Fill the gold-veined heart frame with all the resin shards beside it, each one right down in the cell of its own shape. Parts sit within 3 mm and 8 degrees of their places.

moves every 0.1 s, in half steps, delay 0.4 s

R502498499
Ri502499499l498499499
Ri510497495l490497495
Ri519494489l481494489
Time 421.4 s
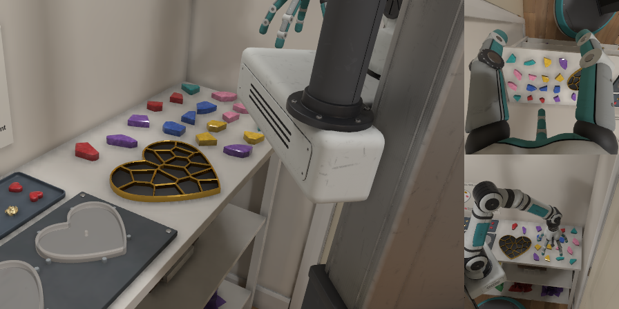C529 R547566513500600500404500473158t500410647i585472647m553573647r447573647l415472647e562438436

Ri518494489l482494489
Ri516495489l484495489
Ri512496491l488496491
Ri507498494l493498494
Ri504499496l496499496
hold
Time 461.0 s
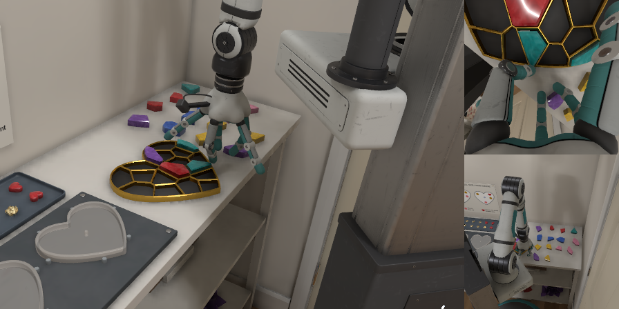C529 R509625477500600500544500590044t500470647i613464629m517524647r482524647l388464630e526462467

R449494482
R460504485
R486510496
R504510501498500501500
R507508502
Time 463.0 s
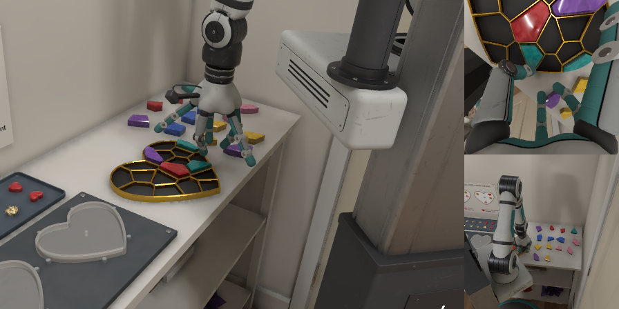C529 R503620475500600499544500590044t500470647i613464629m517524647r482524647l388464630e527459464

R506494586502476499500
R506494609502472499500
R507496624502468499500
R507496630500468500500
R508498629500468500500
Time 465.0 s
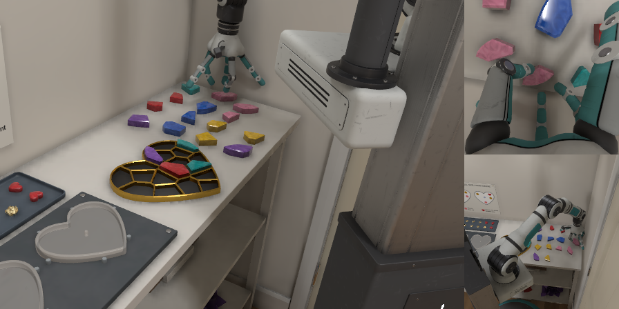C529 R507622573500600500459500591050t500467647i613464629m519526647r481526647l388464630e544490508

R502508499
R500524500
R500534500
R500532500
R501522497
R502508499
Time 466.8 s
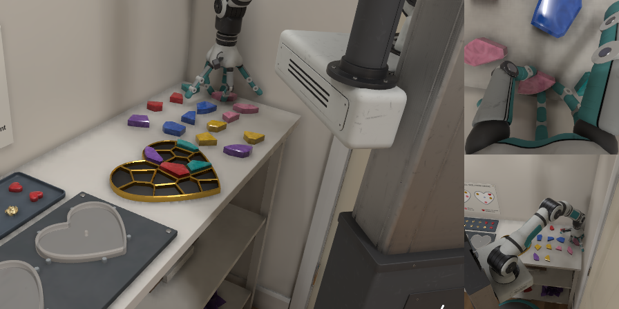C529 R506629574500600500459500591039t500473647i613464629m516522647r484522647l389464631e543496509

R498464488500496500500m497496498l506502505
R494456475501490502500i494502505l505502505
R485462450501480502500i494502505l505502504
R475478426500472500500i494502505l505502504
R467492401499464498500i494502504r503494497l503501502
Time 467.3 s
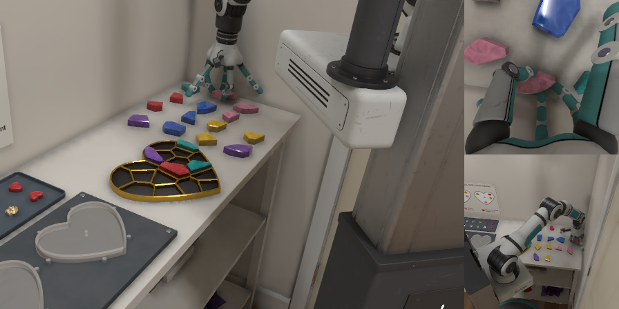C529 R506627573500600500459500591037t500473647i609465632m515521647r485521647l391465633e543493508

R463496386500460500500i494502504
R461498380500458500500
R461498380498458501500i494502503
R461498380498460501500
R460498378500460500500
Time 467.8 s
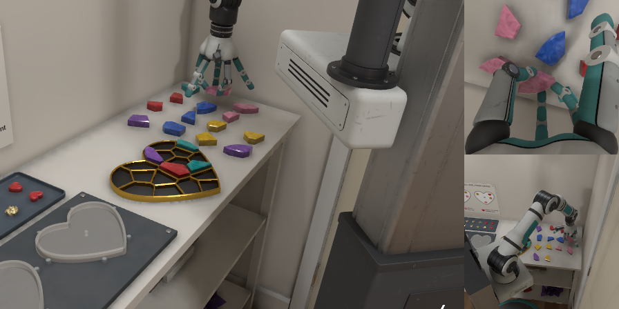C529 R500621555500600501438499578036t500473647i601468639m515521647r485521647l400468640e538480498

R460498378500458500500
R459498381498458501500
R459498381498458501500
R461498380498458501500
R461498380500458500500
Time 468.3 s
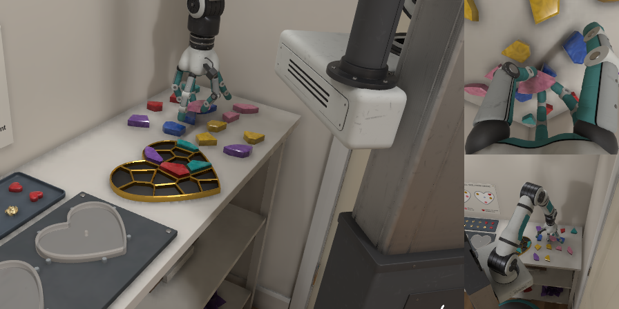C529 R489621522500600501413499549036t500473647i594470642m515521647r485521647l402468641e529471483

R461498380500460500500
R460498378498460501500i500500501m498496498r502494498
R461498380498458501500
R461500380498458501500
R462504382498460501500
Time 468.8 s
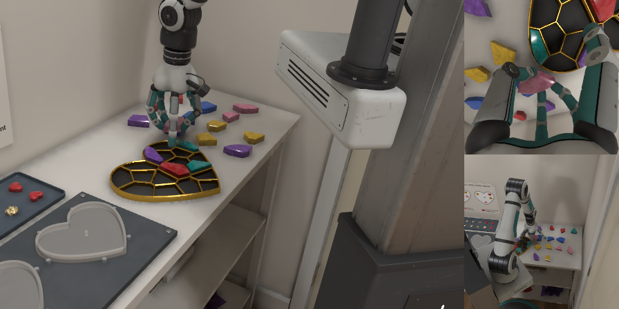C529 R478621490500600501401500512036t500473647i594470642m515521647r485521647l402468641e520468466

R465508392500462500500
R469510407500464500500i500500499m499496499
R478508436498474501500
R488506462498484501500
R495502483
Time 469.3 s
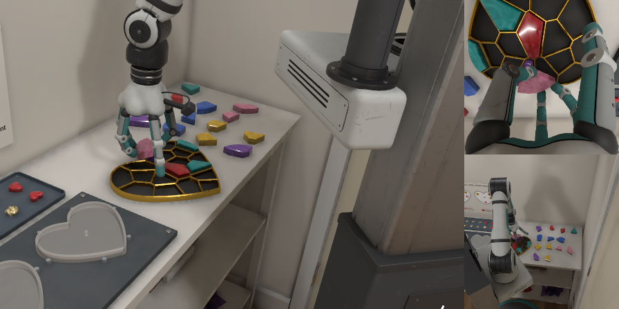C529 R467622459500600501403500474036t500473647i594470643m515521646r484521647l402468641e513469447

hold
hold
hold
hold
hold
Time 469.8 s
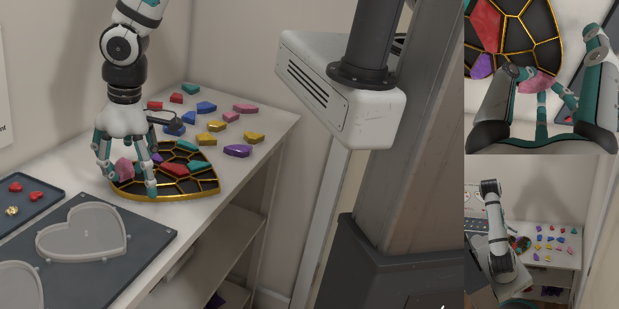C529 R462624446500600501409500458036t500473647i594470642m515521647r484521647l402468641e511471441

R503498501
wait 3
R498500501500498500500
R496502501
R497506503500498500500
R499510503
R500512500
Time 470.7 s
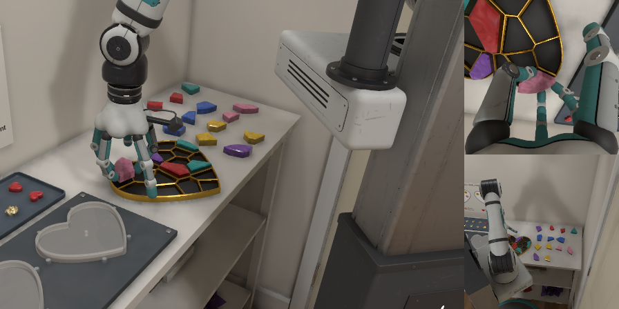C529 R462624446500600500409500458036t500473647i594470642m515521647r484521647l402468641e511472442

R502512499
R502506499
hold
hold
Rt500504499m499498499r501497499l498499499
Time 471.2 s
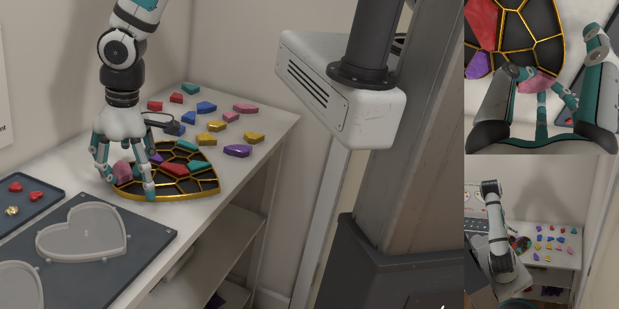C529 R461627446500600500410500457036t500473647i594470642m515521647r484521647l402468641e510474442

Rt500501500m500500501r500499500l499500500
Rt500499500m500501500r500501500
Rm501501500r499501500
Rt500499499m501502500r499501500
Rm502502500r499501500
R502498499t500495499i501500499m504506500r497504500
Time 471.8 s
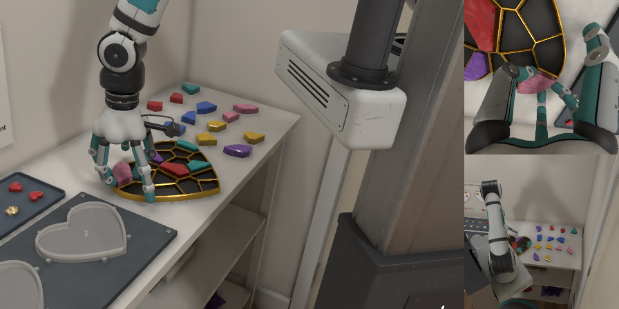C529 R461627446500600500410500457037t500472648i594470642m515521647r485521647l401468640e509474442

R502496499t500492499i509497494m507509500r495507499l494498495
R505488503500502500500t500490500i511496493m507510500r494509500l489496491
R507480510500506500500i515495490r494508500l491497493
R512468532501518502500l491497493
R521462556498532501500i508497494r498502500l488496490
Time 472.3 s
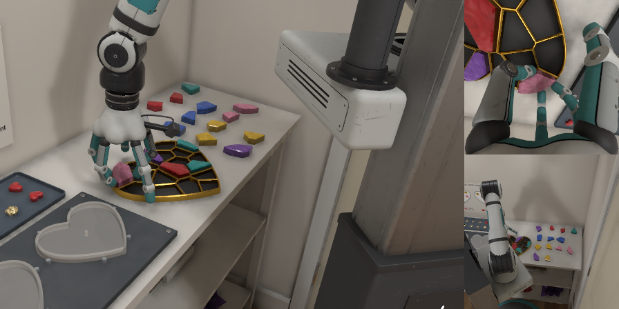C529 R461627446500600500410500457044t500469647i594470642m518524646r483524647l403469642e510474442

R533470586498546501500
R540486609500556500500i502499498l493498494
R546496622500560500500l497499497
R545498626500562500500
R548498628500562500500i503499497
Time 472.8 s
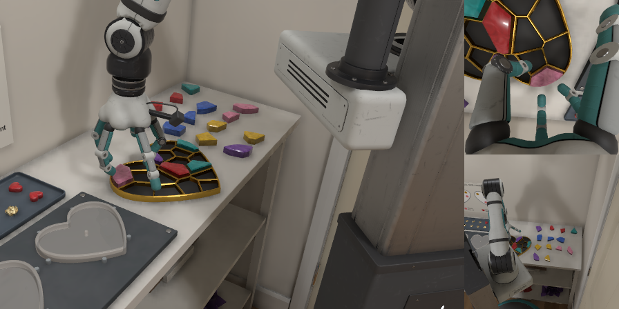C529 R464620455499600500404499473064t500460647i611464630m524532647r476532647l392465634e515468449

R548498628502562499500l498499498
R548498628502562499500l497499497
R545498626502562499500i502499498
R545498626502560499500l499499499
R547498626500560500500i501500499l499499499
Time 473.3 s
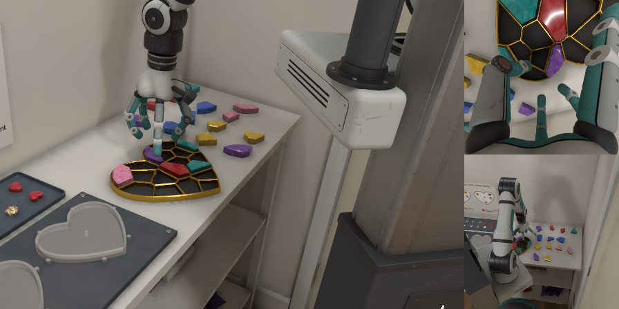C529 R476620489499600499404499529064t500460647i611464631m524533647r476532647l389464631e522468469

R547500626500562500500
R547504624502562499500l499500499
R543508612502558499500
R536510598502550499500
R526508570502536499500
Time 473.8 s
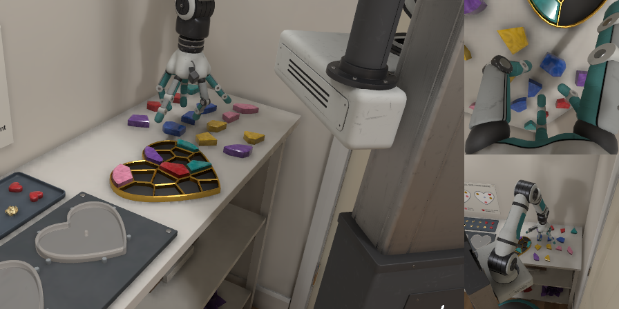C529 R488620523499600499436500577064t500460647i613463629m524533647r476532647l388463630e531473487

R517504541500524500500
R509500516
hold
R502498499502500499500
hold
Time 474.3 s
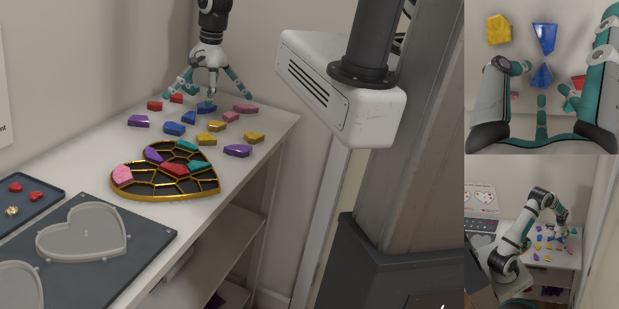C529 R496622549499600500476500597064t500460647i611464631m524533647r476532647l387463629e537481498

hold
R501498497
hold
hold
R501496496
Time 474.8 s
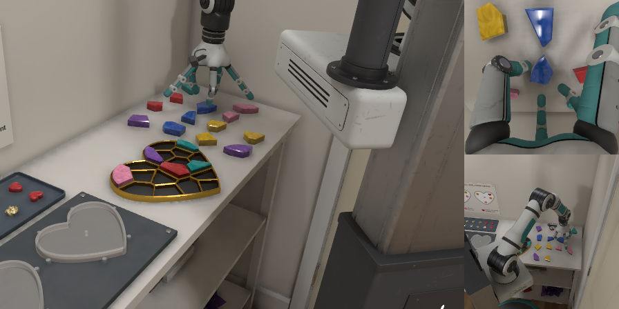C529 R497622550500600500479500598064t500460647i611464631m524533647r476532647l387463629e537481498

hold
R503498497
hold
hold
R504514499t500504500m498497500r503497500
R506528500t500506500m497496500r504496500
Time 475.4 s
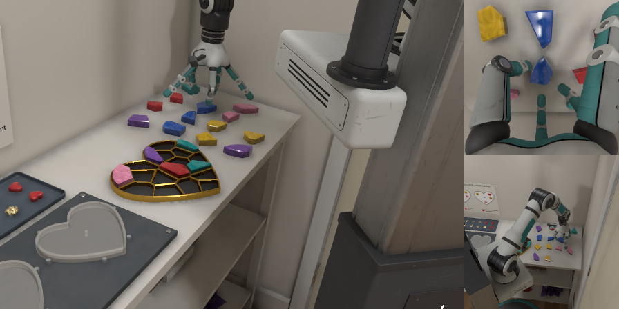C529 R497622550500600500479500598064t500460647i611464631m524533647r476532647l387463629e537481498

R506532500r503496500
R503526501t500506500m497496500r503495500
R502514499t500505500m497496500r503495500
Rt500505500m497496500r503495500
Rt500505500m497496500r504495500
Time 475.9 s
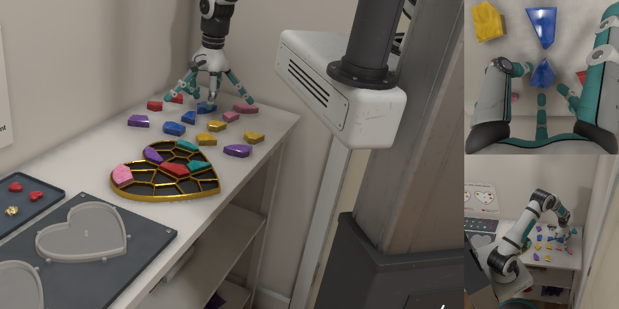C529 R498627550500600500479500598055t500465647i611464631m521529647r479529647l387463629e536484500

Rt500505500m497496500r504495500
Rt500501500m497496500r501499500
Rt500504498i501500499m498498499r502497498l501500501
R501496497t500507497i498501502m497496498r504495497l504501504
R501488497t500506497i495501504m498497498r504496497l506502505
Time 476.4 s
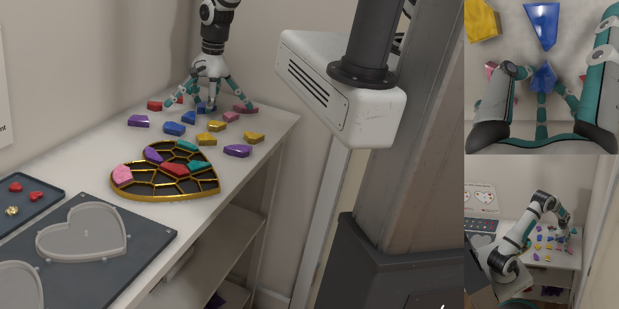C529 R498629550500600500479500598043t500472647i611464631m518525647r483523648l387463629e536486500

R501478497t500504498r503497498l506502505
R498464488502502499500i497501503l504502504
R496456474502506499500t500504498i496501503l506502504
R490464447500512500500t500505498i495502503m497497498l506502504
R483480419499518498500t500506498i496501503m497496498r503496498
R475490393499524498500i495502503l506502504
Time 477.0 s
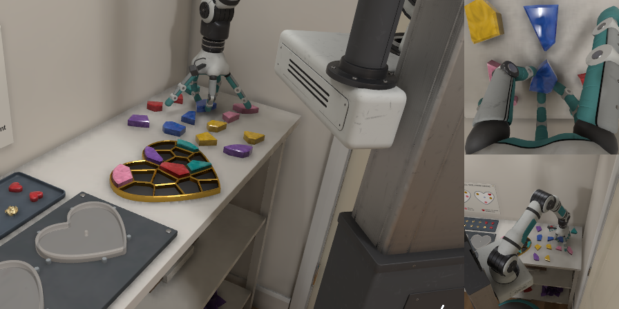C529 R497627550500600500479500598042t500472647i606465635m518524647r483523647l393465634e536482498

R472496377500526500500i494502504l506502504
R473498370501526502500i495502503l506502504
R473498370498526501500i495502503l504501503
R471498371498526501500
R471500371498526501500
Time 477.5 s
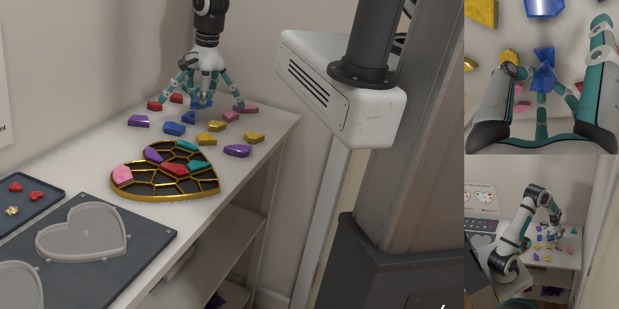C529 R493620530501600501495499600042t500472647i601467639m518524646r483523646l401468640e532472487

R473500370500526500500i498500501l499500499
R473498370500526500500
R473498370499526503500
R471500371499528503500l501500500
R471502371498528501500
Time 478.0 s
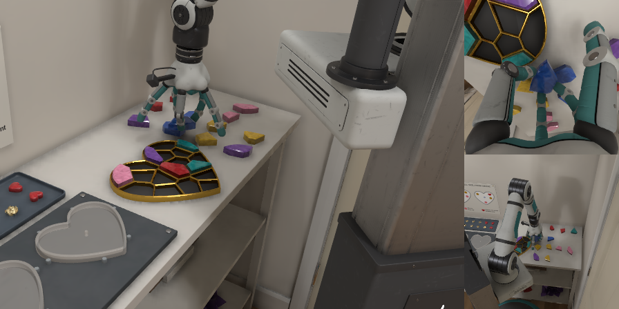C529 R485621495501600501519499598042t500472647i595469642m518524646r483523646l405469643e523467469

R471504373498526501500
R475508384498524501500
R480510400498522501500
R486508429498516501500
R491504457498510501500
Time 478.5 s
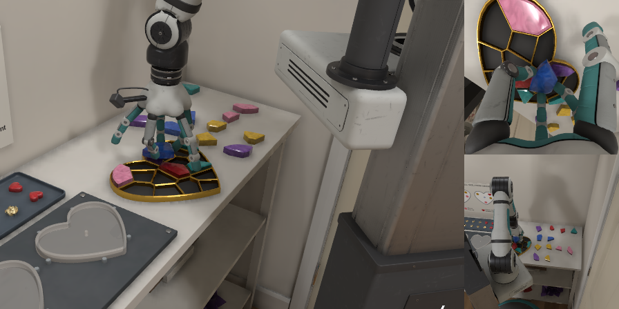C529 R477621460501600501542499591042t500472647i594469643m518524646r483523646l406469643e516466448

R497502482
R501500496
hold
hold
hold
